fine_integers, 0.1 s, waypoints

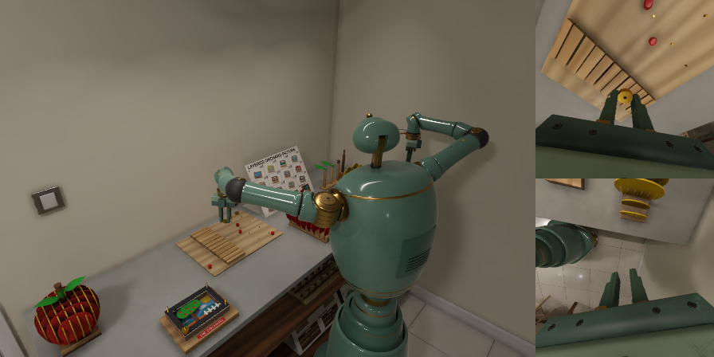R 315 -512 289, 0 0 -100, 61 -79 0, 18. L 543 433 133, -12 12 -98, -70 -72 0, 24. Base. Camera -654 886 952, 78 -45 -44, -51 -86 -2
31543,-51186,28891,-29709,-10093,-55,1841,54289,43287,13255,-28382,11525,2474,2393,0,0,0

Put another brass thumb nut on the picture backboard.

31582,-51156,28920,-29644,-9965,-39,1841,48717,49131,13194,-31067,2263,2753,0,3,-3,-1
